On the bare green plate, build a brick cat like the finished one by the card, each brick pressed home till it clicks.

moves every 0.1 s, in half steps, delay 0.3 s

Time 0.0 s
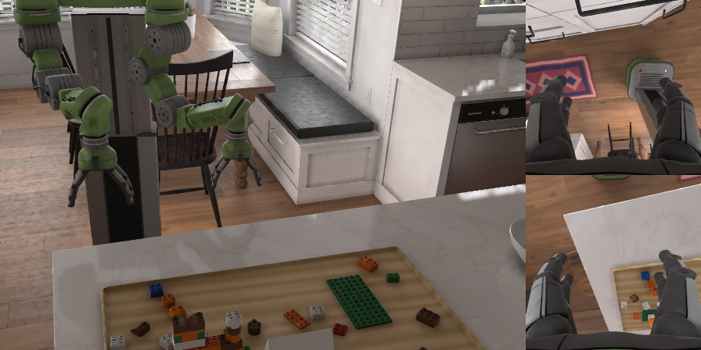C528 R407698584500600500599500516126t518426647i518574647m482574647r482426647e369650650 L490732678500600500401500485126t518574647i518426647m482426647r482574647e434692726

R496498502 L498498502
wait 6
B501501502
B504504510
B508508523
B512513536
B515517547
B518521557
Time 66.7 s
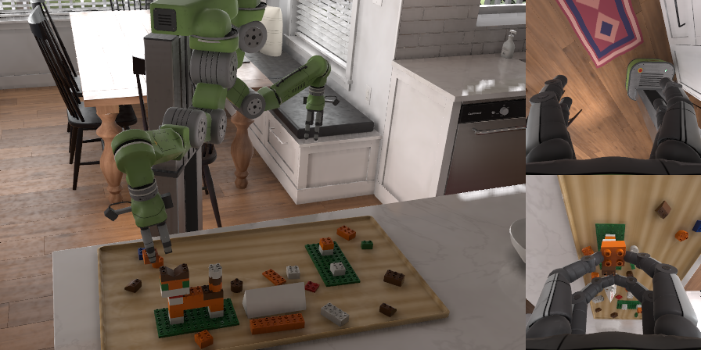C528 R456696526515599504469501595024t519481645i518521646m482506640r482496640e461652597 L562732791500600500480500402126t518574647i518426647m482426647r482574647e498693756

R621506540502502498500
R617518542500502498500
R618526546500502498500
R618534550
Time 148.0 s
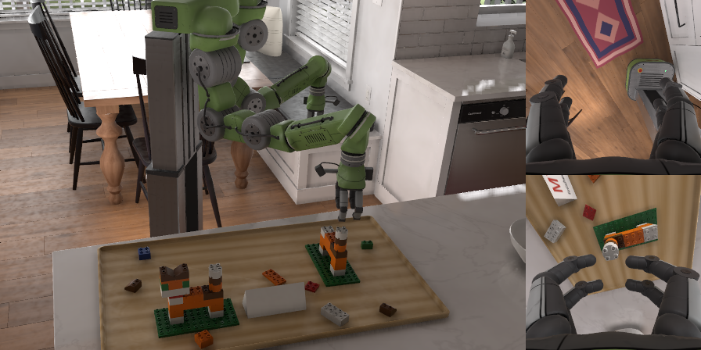C528 R565701578500600500508500600040t519468636i518524629m482525629r482476629e510664626 L562732791500600500480500402126t518574647i518426647m482426647r482574647e498693756

R479484475500572500500t500508496i500488495m500488495r500512495
R477490475498570500500t500501500i500501500m500500501r500499500
R475500475498572500500i500502501m500502501r500498501
R471516477500572500500
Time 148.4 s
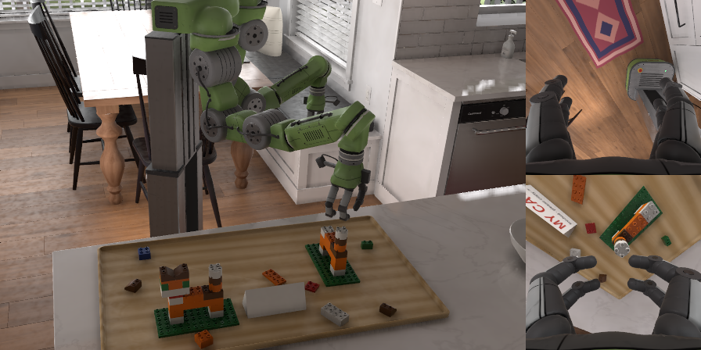C528 R562697571499600500558500581039t519472631i518527630m482528630r482473631e511662622 L562732791500600500480500402126t518574647i518426647m482426647r482574647e498693756

R469528477500572498500i500503501
R465548479500572500500
R463566479500570500500
R463586481498568500500
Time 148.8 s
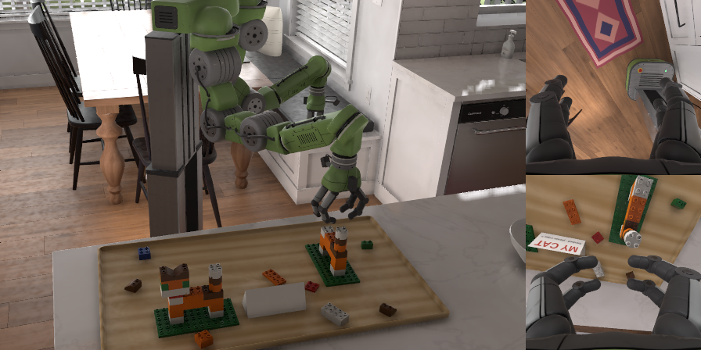C528 R557698566500600500591500540038t519473631i518527630m482527630r482473631e509663619 L562732791500600500480500402126t518574647i518426647m482426647r482574647e498693756

R461602481498566500500
R466612485500556500500
R472610489500544500500
R482600495498528500500
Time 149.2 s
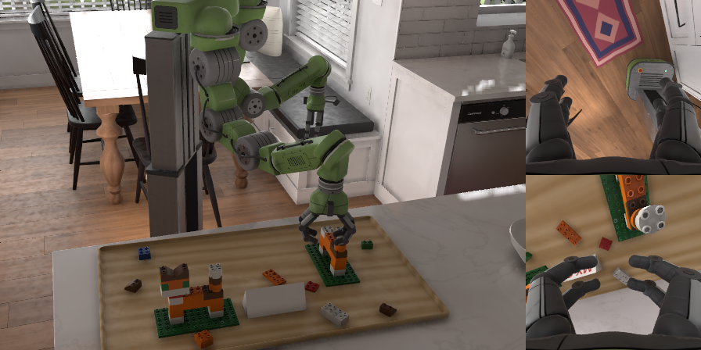C528 R550714561500600500599500490039t519473631i518528631m482528631r482473631e506676618 L562732791500600500480500402126t518574647i518426647m482426647r482574647e498693756

R488582500498514500500
R494550502500506498500
R496520504
hold
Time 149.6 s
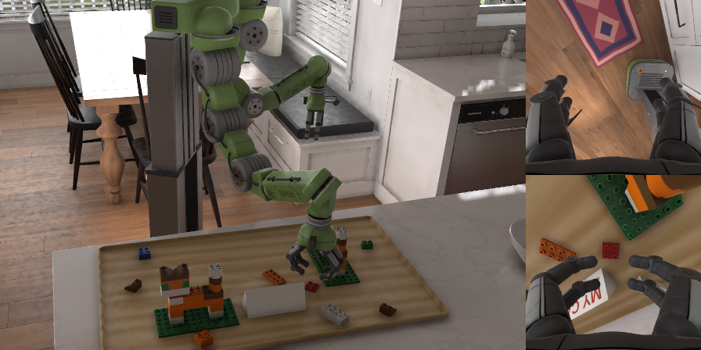C528 R545737558499600500593501462039t519473631i518528631m482528631r482473631e502693618 L562732791500600500480500402126t518574647i518426647m482426647r482574647e498693756

hold
hold
hold
hold
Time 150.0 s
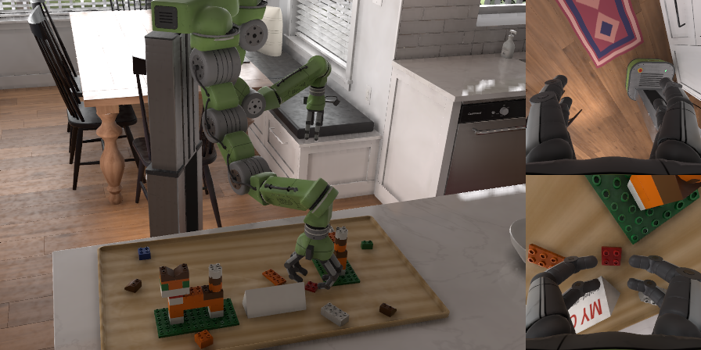C528 R544741559500600500592500461039t519473631i518528631m482528631r482473631e501696620 L562732791500600500480500402126t518574647i518426647m482426647r482574647e498693756

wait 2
Rt500498502i500502502m500502502r500498502
Rt500489510i500512510m500512510r500488510
Rt500472516i500528516m500528516r500471516
Rt500462513i500535514m500535514r500465514
Rt500469506i500530507m500530507r500470507
Rt500481500i500520500m500521500r500480500
Rt500491499i500510499m500510499
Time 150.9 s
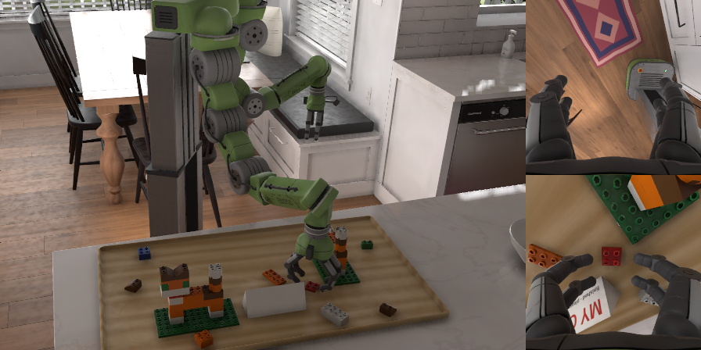C528 R544741559500600500592500461064t519460641i518540641m482540641r482460641e501696620 L562732791500600500480500402126t518574647i518426647m482426647r482574647e498693756

hold
hold
Rt500509500i500493500m500494500r500506500
R498496500t500513500i500488500m500488500r500511500
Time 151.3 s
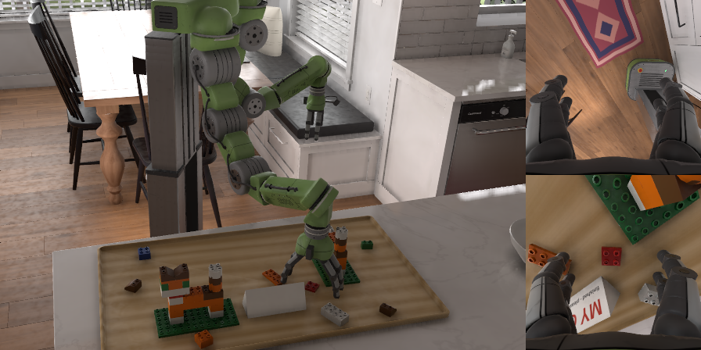C528 R544741559500600500592500461126t519427647i518573647m482573647r482427647e501696620 L562732791500600500480500402126t518574647i518426647m482426647r482574647e498693756

R498494500i500489500m500488500r500512500
R498492502t500508499i500489499m500489499r500511499
R498492502t500506500i500489500m500489500r500511500
R498492502498502502500t500505500i500489500m500489500r500511500
R496490504t500505500i500488500m500488500r500512500
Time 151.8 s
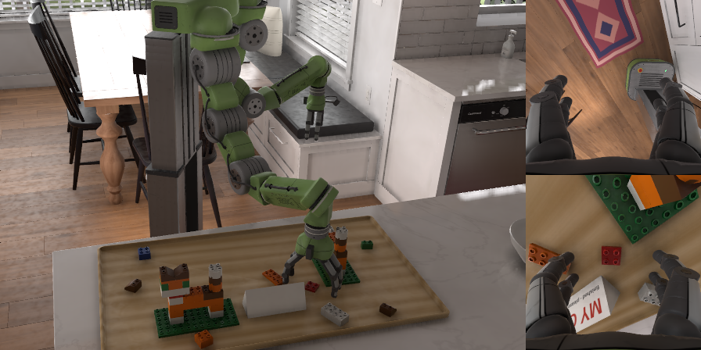C528 R544741558500600500592500461110t519438647i518563647m482563647r482437647e501696620 L562732791500600500480500402126t518574647i518426647m482426647r482574647e498693756

R494490504498504502500t500507500i500488500m500488500r500512500
R492490504498506502500t500508500i500488500m500488500r500512500
R492490504498506502500t500508500i500488500m500488500r500512500
R492490504498506502500t500508500i500488500m500488500r500512500
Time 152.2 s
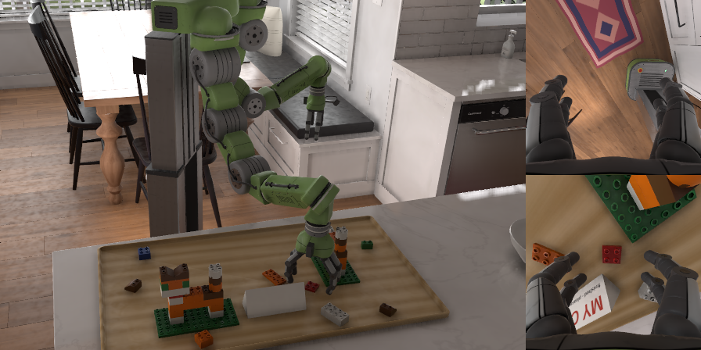C528 R544739559499600500592501460090t519445647i518550647m482550647r482450647e501696620 L562732791500600500480500402126t518574647i518426647m482426647r482574647e498693756

R490490506498506502500t500509500i500488500m500488500r500511500
R490490506498508504500t500509500i500495500m500495500r500505500
R492488504498508504500t500511500i500495500m500495500r500505500
R492490504496506502500t500512500
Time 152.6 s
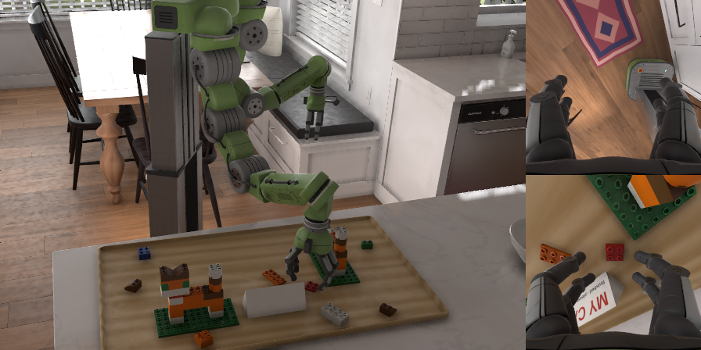C528 R543737559498600498590501456066t519454647i518536647m482536647r482464647e501696621 L562732791500600500480500402126t518574647i518426647m482426647r482574647e498693756

R490492504496506502500t500508499i500485497m500485497r500514497
R490492504498506502500t500502500i500499500m500499500r500501500
R490492504498508502500t500505499i500496499m500496499r500504499
R490494506498508504500t500501500i500506501m500506501r500494501
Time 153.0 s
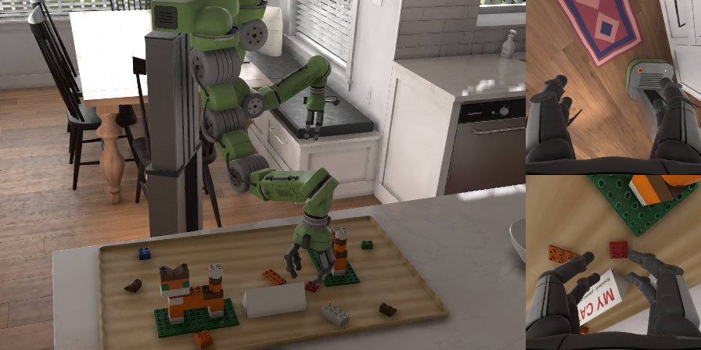C528 R541736560495600496587502452046t519467647i518529647m482529647r482471647e501696622 L562732791500600500480500402126t518574647i518426647m482426647r482574647e498693756

R492494506498506504500
R492494504496506502500
R492494504496506502500
R492496506498506502500
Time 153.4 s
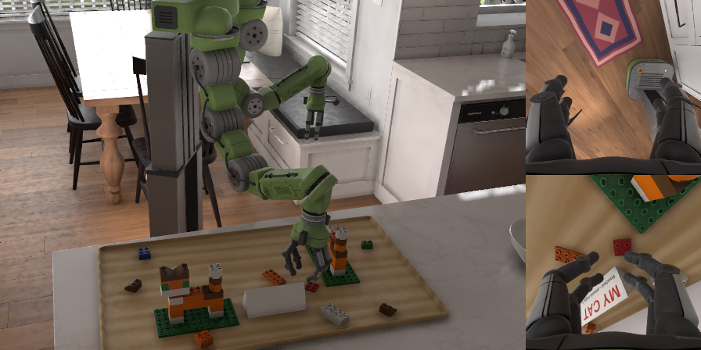C528 R539734561493600495585503447035t519473646i518524646m482524646r482476646e500696623 L562732791500600500480500402126t518574647i518426647m482426647r482574647e498693756

R490498506498506502500
R492498504498506502500
R494498502498504502500
R496500502
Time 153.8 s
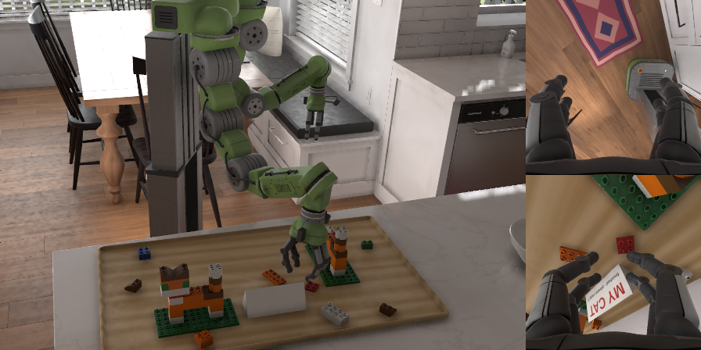C528 R538734561491599493582504443039t519472646i518527646m482527646r482472646e500696624 L562732791500600500480500402126t518574647i518426647m482426647r482574647e498693756

R496502502498502500500
R498504502
R498504502
R498502500
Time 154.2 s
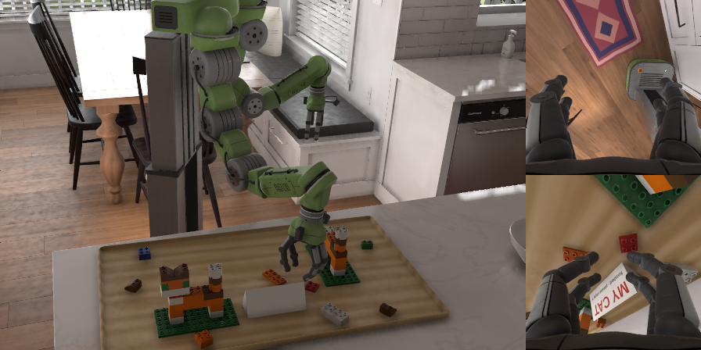C528 R537734562490599492580504441039t519472646i518527646m482527646r482472646e499697625 L562732791500600500480500402126t518574647i518426647m482426647r482574647e498693756

hold
hold
hold
R498514502
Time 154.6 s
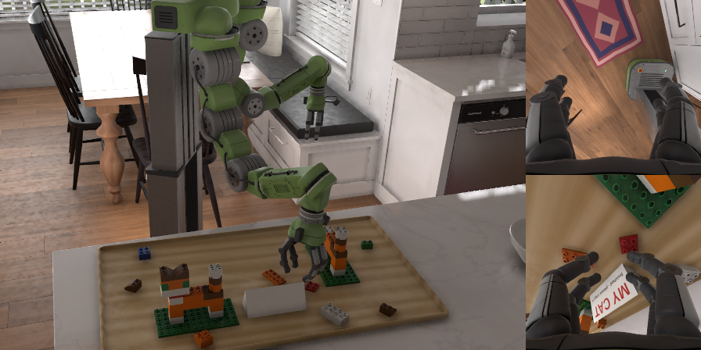C528 R537735562489599492580503440039t519472646i518527646m482527646r482472646e499697625 L562732791500600500480500402126t518574647i518426647m482426647r482574647e498693756

R498530502
R498532500
R498526500
R498518502
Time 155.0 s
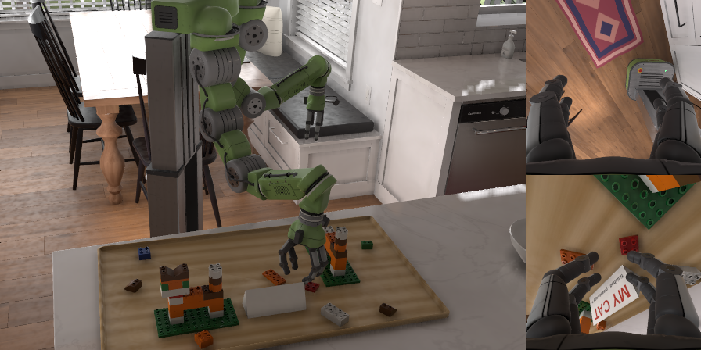C528 R537737562489599492580504440039t519472646i518527646m482527646r482472646e499698625 L562732791500600500480500402126t518574647i518426647m482426647r482574647e498693756

R498510502
R496504504
R494504506
R492504510i500501501
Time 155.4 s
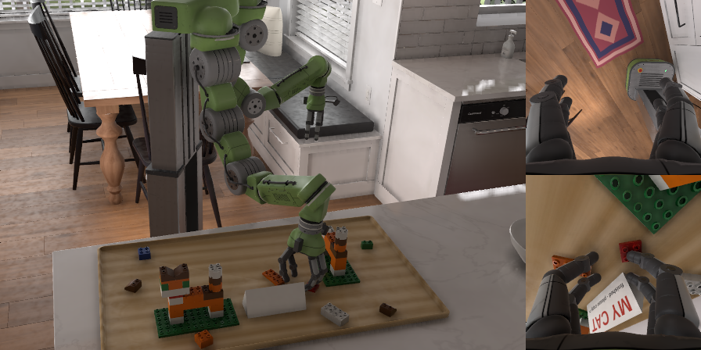C528 R537742562490599492580503440039t519472646i518527646m482527646r482472646e498700626 L562732791500600500480500402126t518574647i518426647m482426647r482574647e498693756

R490504512
R492504512
R492502510502500502500
R494496506i500497500
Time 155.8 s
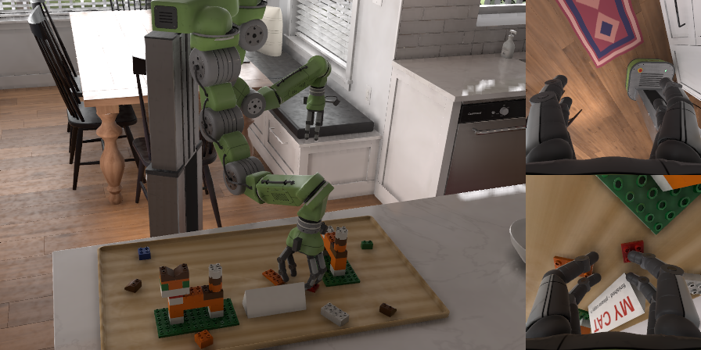C528 R536742563490599491580503440041t519472646i518529646m482527646r482472646e498701627 L562732791500600500480500402126t518574647i518426647m482426647r482574647e498693756

R496486504
R498472502i500495500
R498466502i500498500
R498472502i500500499
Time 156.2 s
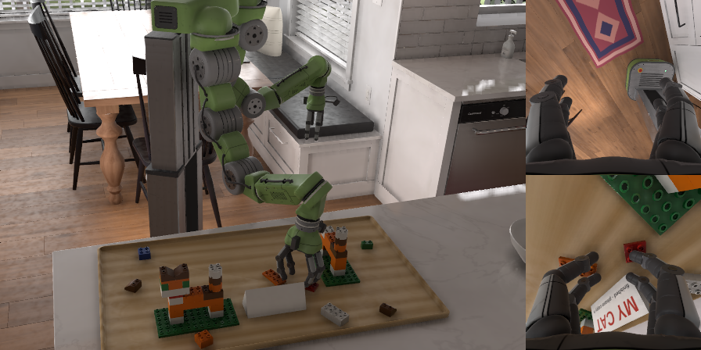C528 R535741564490599492580503440042t519472646i518530647m482527646r482472646e497701628 L562732791500600500480500402126t518574647i518426647m482426647r482574647e498693756

R498480502i500501499
R500488502i500501500
hold
hold
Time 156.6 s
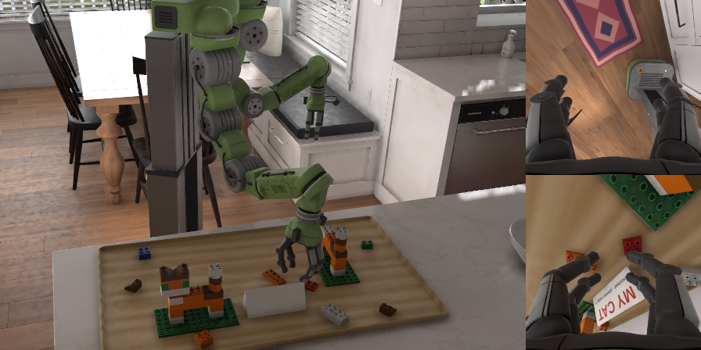C528 R535736564490599492580504440039t519472646i518527646m482527646r482472646e498699627 L562732791500600500480500402126t518574647i518426647m482426647r482574647e498693756

hold
Rt500498501i500502501m500503501r500498501
Rt500487504i500513503m500514503r500487503
Rt500473504i500529503m500530503r500470503
Rt500461500i500539500m500539500r500460500
Rt500470497i500534497m500534497r500466497
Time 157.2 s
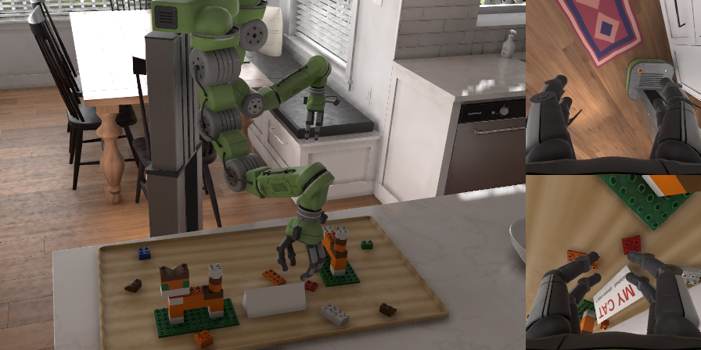C528 R535735564489599492580504440041t519472647i518528647m482528647r482472647e498698627 L562732791500600500480500402126t518574647i518426647m482426647r482574647e498693756

Rt500481496
Rt500492498
hold
hold
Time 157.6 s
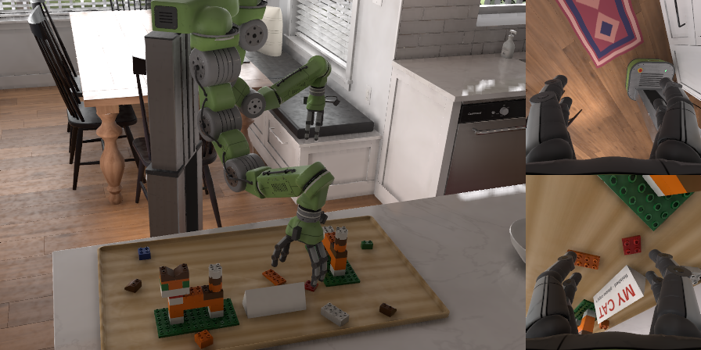C528 R535735564489599492580504440115t519434649i518565649m482566649r482434649e498698627 L562732791500600500480500402126t518574647i518426647m482426647r482574647e498693756

hold
Rt500509500i500495500m500495500r500505500
Rt500512500i500489500m500489500r500511500
Ri500489500m500489500r500511500
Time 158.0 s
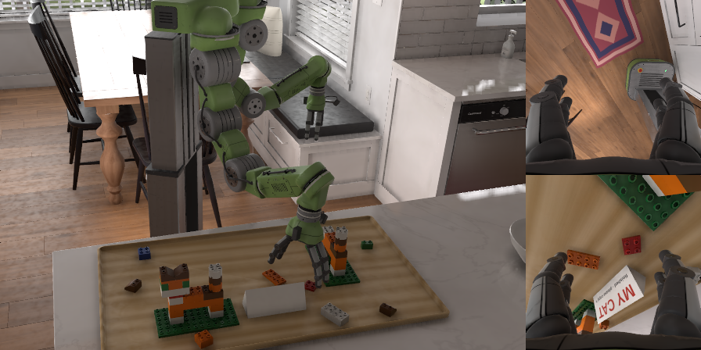C528 R535735564489599492580504440126t519426647i518574647m482574647r482426647e498698627 L562732791500600500480500402126t518574647i518426647m482426647r482574647e498693756

Rt500508499i500490499m500490499r500510499
Rt500506499i500490499m500490499r500511499
Rt500505500i500490500m500489500r500511500
Rt500505500i500489500m500488500r500512500
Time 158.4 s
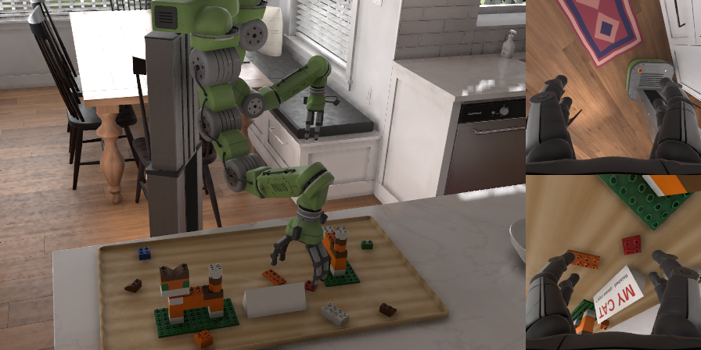C528 R535735564489599492580504440109t519438647i518563647m482563647r482437647e498698627 L562732791500600500480500402126t518574647i518426647m482426647r482574647e498693756

Rt500506500i500488499m500487498r500513497
Rt500508500i500489496m500488495r500512494
Rt500508500i500488490m500487488r500513488
Rt500508499i500487485m500488486r500512487
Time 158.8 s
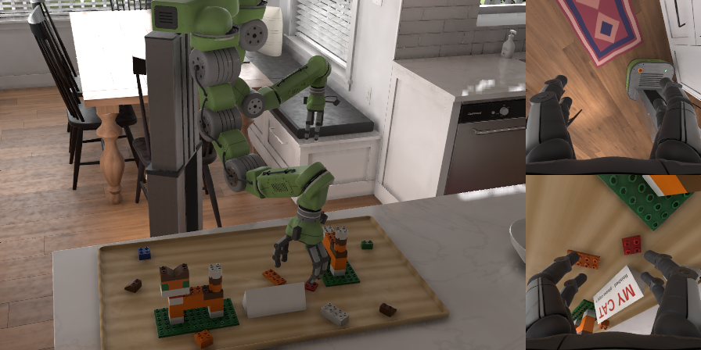C528 R535735564489599492580504440089t519445647i518550647m482550647r482451647e498698627 L562732791500600500480500402126t518574647i518426647m482426647r482574647e498693756

Rt500509495i500489488m500489489r500510490
Rt500509491i500497493m500497495r500503495
Rt500510488i500497498m500497498r500502498
Rt500511489r500502500
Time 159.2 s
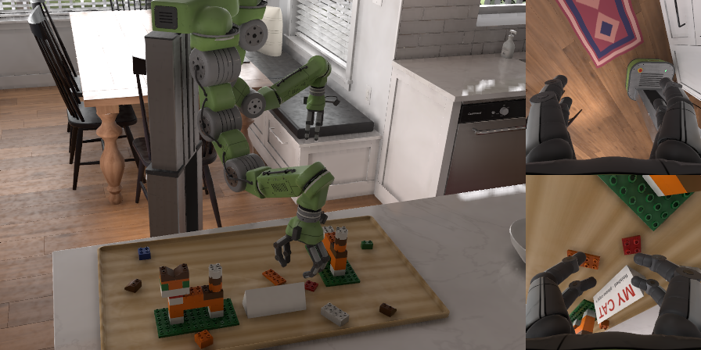C528 R535735564489599492580504440062t519455646i518533635m482532634r482468634e498698627 L562732791500600500480500402126t518574647i518426647m482426647r482574647e498693756

Rt500510495i500496499m500496499r500504499
Rt500507502i500485494m500485494r500515494
Rt500495502i500499500m500500501r500500501
Rt500498497m500503501r500497501
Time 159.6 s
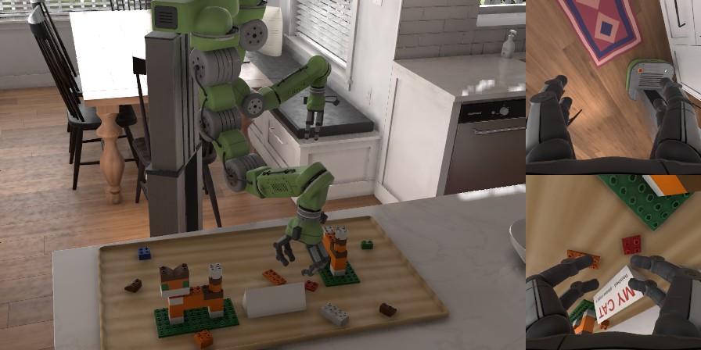C528 R535735564489599492580504440045t519469633i518529631m482528630r482472631e498698627 L562732791500600500480500402126t518574647i518426647m482426647r482574647e498693756

Rt500500496
Rt500503497
hold
R498500500t500502499i500499500m500499500r500501500
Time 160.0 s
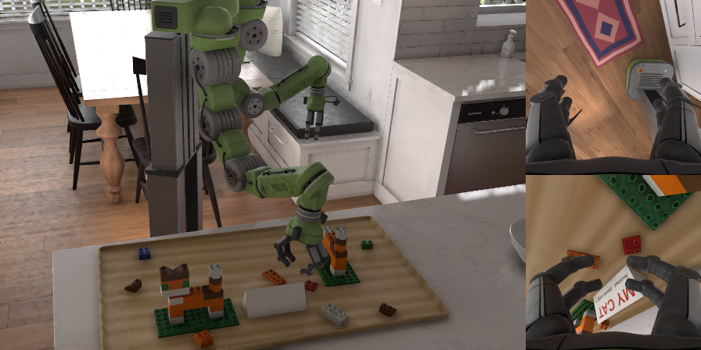C528 R535735564489599492580504440041t519469633i518526630m482526630r482475630e498698627 L562732791500600500480500402126t518574647i518426647m482426647r482574647e498693756

R500504498502498498500t500501499i500501500m500501500r500499500
R506508494504492496500
R516510488506486494500i500501500
R521512483508482492500
R523514479510480488500
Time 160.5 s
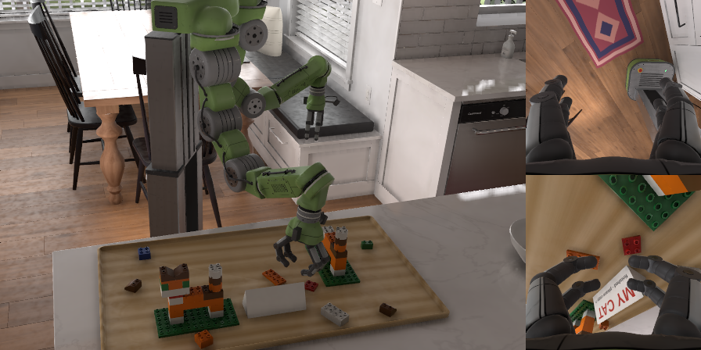C528 R535735564490599493580504440039t519472630i518527631m482527630r482473630e498698626 L562732791500600500480500402126t518574647i518426647m482426647r482574647e498693756

R519514483508482490500
R512512490504488492500
R504510496502494496500
R500506500
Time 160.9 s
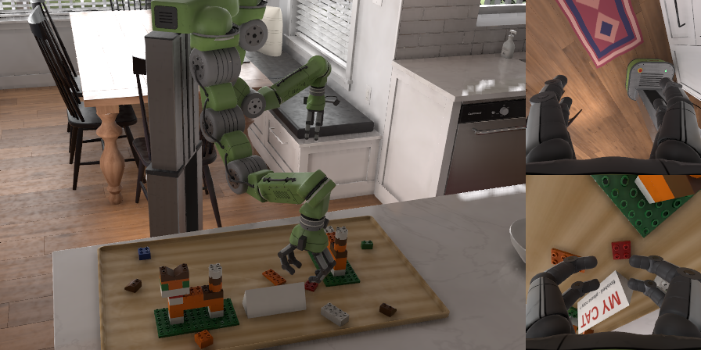C528 R540738560496600498587502451040t519472630i518528631m482528630r482472630e500697622 L562732791500600500480500402126t518574647i518426647m482426647r482574647e498693756

R498502502
R498500502
hold
hold
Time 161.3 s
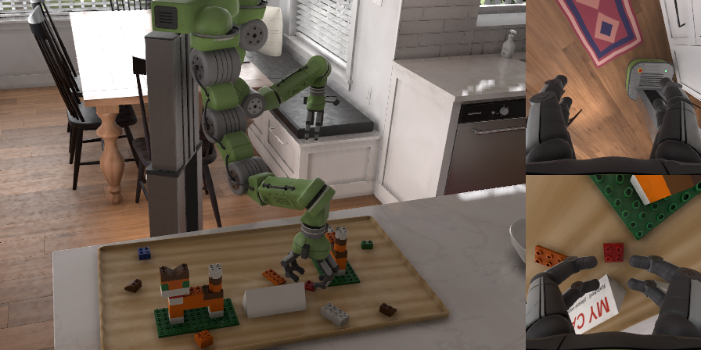C528 R542741559499600500590501456040t519472630i518528631m482528630r482472630e500697620 L562732791500600500480500402126t518574647i518426647m482426647r482574647e498693756

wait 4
R498496502
R498492502
R498492502
R498492502
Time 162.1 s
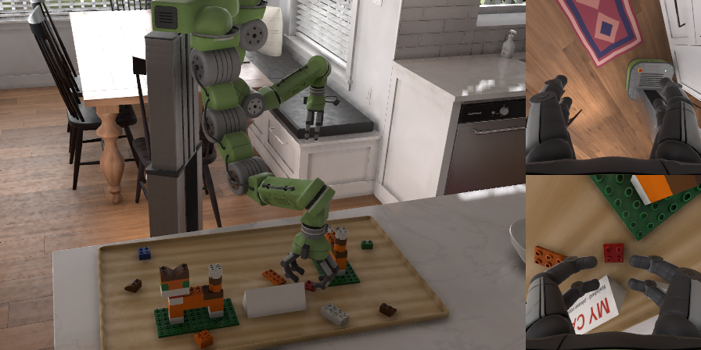C528 R542741559499600500590500456040t519472630i518528631m482528630r482472630e500697620 L562732791500600500480500402126t518574647i518426647m482426647r482574647e498693756

hold
hold
hold
Rt500498502i500502502m500502502r500498502
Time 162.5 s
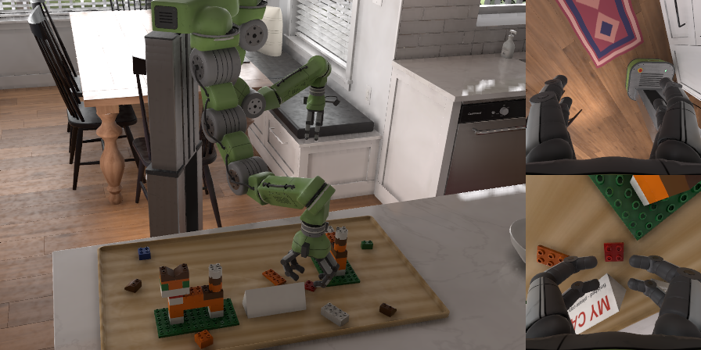C528 R542740559500600500590500456040t519472630i518528631m482528630r482472630e500697620 L562732791500600500480500402126t518574647i518426647m482426647r482574647e498693756

Rt500490509i500511510m500511510r500489510
Rt500475516i500528516m500528516r500472516
Rt500465514i500535514m500535514r500465514
Rt500469508i500530507m500530507r500470507
Rt500479501i500520500m500520501r500480501
Rt500489499i500510499r500490499
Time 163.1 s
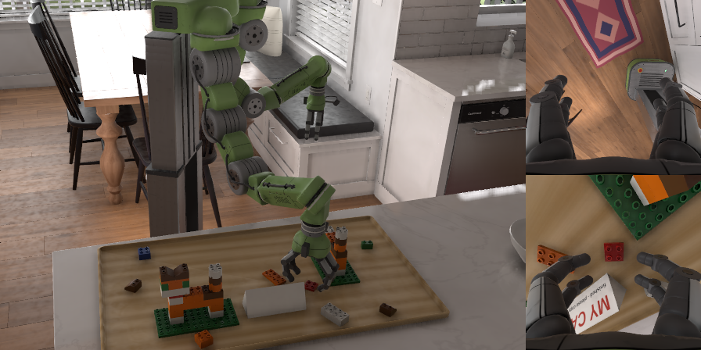C528 R542740559499600500590500456076t519455643i518547644m482547644r482453644e500697620 L562732791500600500480500402126t518574647i518426647m482426647r482574647e498693756

hold
hold
hold
R498496500t500511500i500494500m500494500r500506500
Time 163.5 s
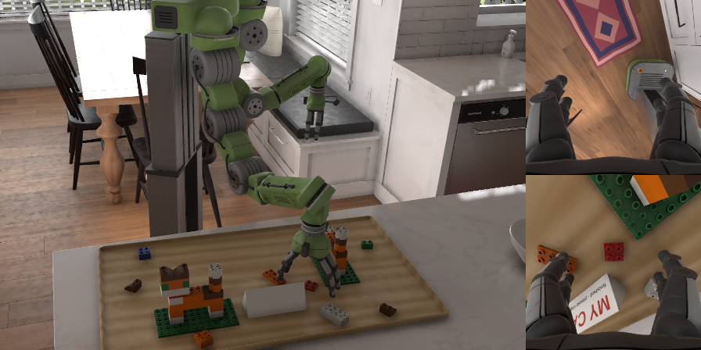C528 R542740559500600500590500456126t519427647i518573647m482573647r482427647e500697620 L562732791500600500480500402126t518574647i518426647m482426647r482574647e498693756

R498494500t500512500i500488500m500489500r500511500
R498492502t500511500i500488500m500489500r500512500
R498492504t500507500i500489500m500489500r500511500
R498492504498502500500t500506500i500489500m500489500r500511500
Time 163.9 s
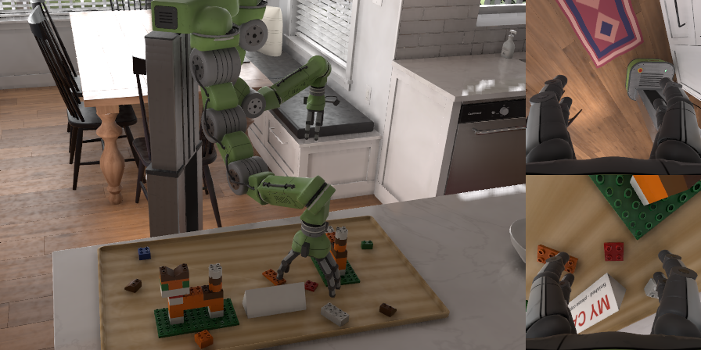C528 R542740559499600500590500456122t519432647i518570647m482570647r482430647e500697620 L562732791500600500480500402126t518574647i518426647m482426647r482574647e498693756

R496490504498504502500i500489500m500489500r500511500
R494490506498506502500t500505500i500489500m500489500r500511500
R492490506498508502500t500506500i500489500m500489500r500511500
R492490506498508502500t500507500i500489500m500489500r500512500
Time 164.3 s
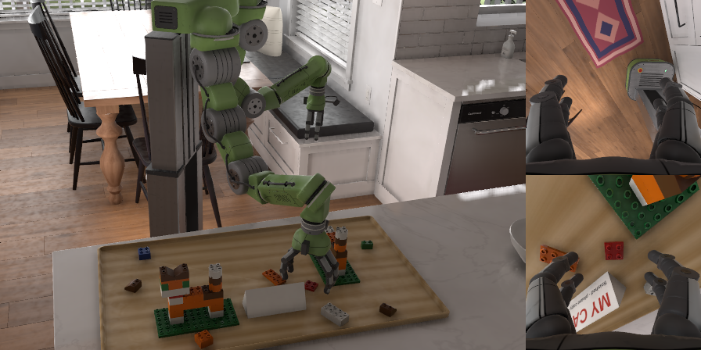C528 R542738559499600499589500455097t519443647i518555647m482556647r482445647e500697620 L562732791500600500480500402126t518574647i518426647m482426647r482574647e498693756

R492488506498508502500t500508500i500489500m500489500r500512500
R492490506498508504500t500508500i500488500m500489500r500512500
R494490506498508504500t500509500i500488500m500488500r500512500
R494492508498508502500t500509500i500495500m500494500r500505500
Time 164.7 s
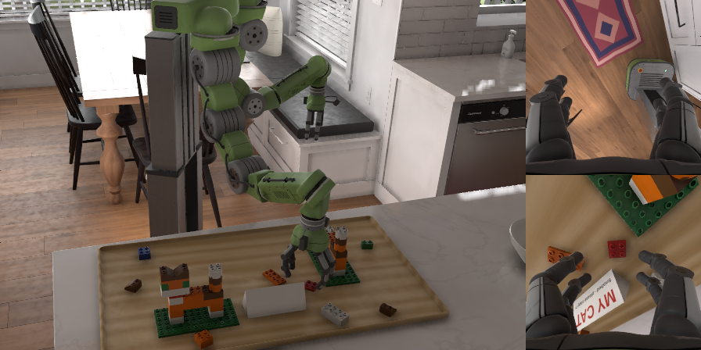C528 R541736560498600498587501450077t519450647i518542647m482543647r482458647e500697621 L562732791500600500480500402126t518574647i518426647m482426647r482574647e498693756

R492492506498508502500t500510500i500494500m500494500r500505500
R492492506498508502500t500512500m500496500r500503500
R492494506498506502500t500504499i500492498m500492498r500508498
R492494506498506504500t500516495i500475492m500475492r500525492
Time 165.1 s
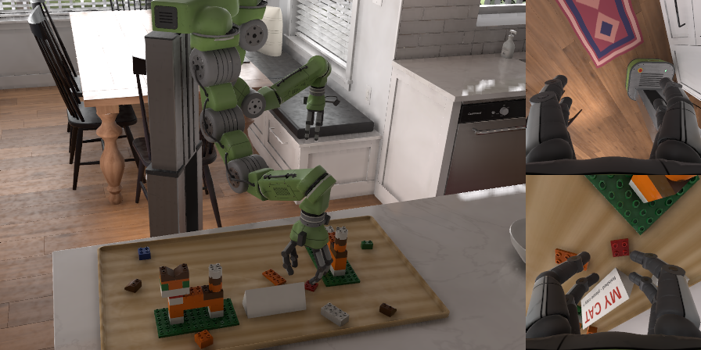C528 R539735561495600497583502445055t519461647i518532647m482532647r482469647e500697622 L562732791500600500480500402126t518574647i518426647m482426647r482574647e498693756

R492494506498508504500t500502500i500498500m500498500r500502500
R492496506496508502500t500513498i500488497m500488497r500511497
R492496506496508502500t500496502i500513504m500513504r500487504
R492498506498508502500i500510502r500490502
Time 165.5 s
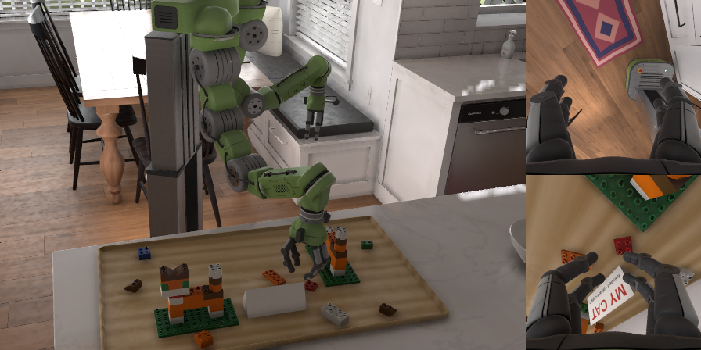C528 R538733562493600496580503441026t519475645i518516643m482517643r482484643e499696623 L562732791500600500480500402126t518574647i518426647m482426647r482574647e498693756

R494498506498508502500m500511502
R494500506498506502500
R496500504498504502500
R496502504
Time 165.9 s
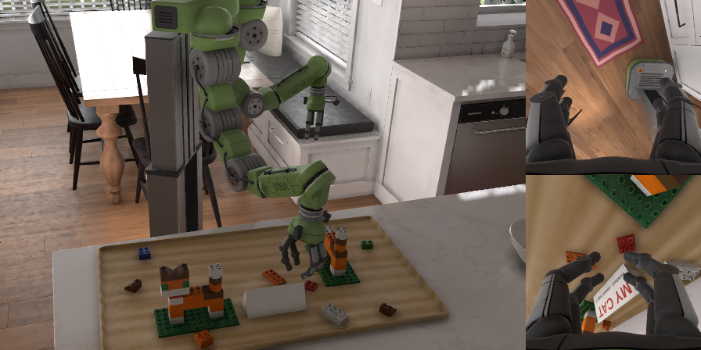C528 R537733563491599494577503436035t519473646i518525646m482525647r482475646e499697625 L562732791500600500480500402126t518574647i518426647m482426647r482574647e498693756

R496502502500502500500
R496504502
R498504500
hold
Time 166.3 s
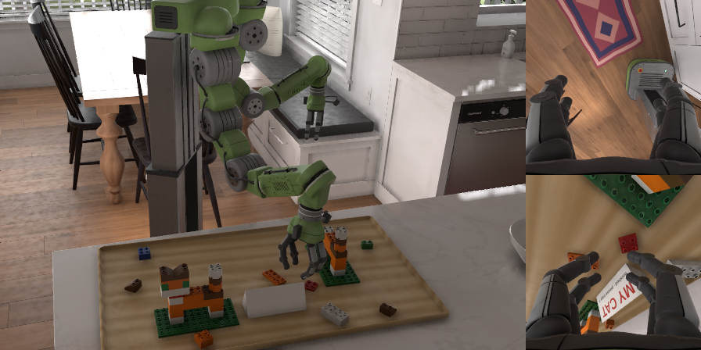C528 R536734564490599493575503434039t519472647i518528647m482528646r482472646e499697626 L562732791500600500480500402126t518574647i518426647m482426647r482574647e498693756

hold
hold
R498516502
R498532502
R500534500
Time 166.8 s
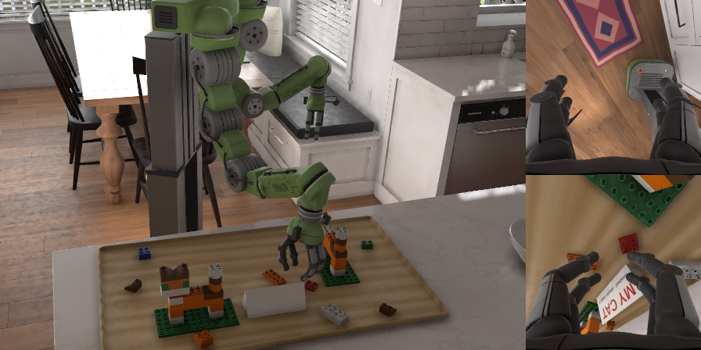C528 R536734563490599493574503433039t519472647i518528647m482528646r482472646e499698626 L562732791500600500480500402126t518574647i518426647m482426647r482574647e498693756

R500526500
R498518502
R498510502498500500500
R496504504
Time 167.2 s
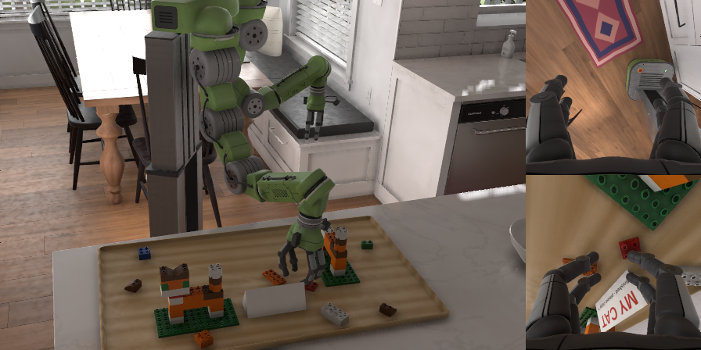C528 R536740563489599494574504433039t519472647i518528647m482528646r482472646e498700626 L562732791500600500480500402126t518574647i518426647m482426647r482574647e498693756

R494504506
R490504508
R488504510
R488504508i500499501
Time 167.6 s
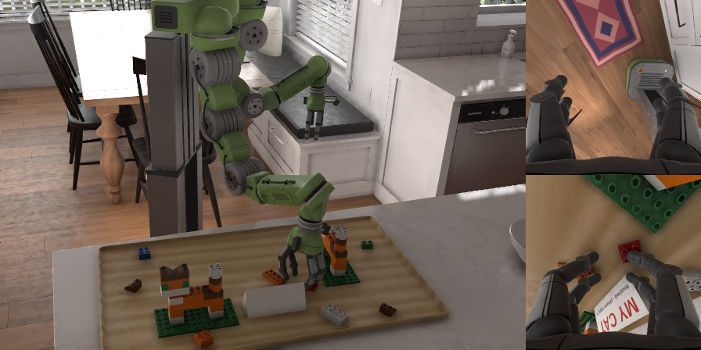C528 R536742564490599492574503433039t519472647i518528646m482528646r482472646e498701627 L562732791500600500480500402126t518574647i518426647m482426647r482574647e498693756

R490502506
R492494506i500497500
R494486504i500495500
R498474500
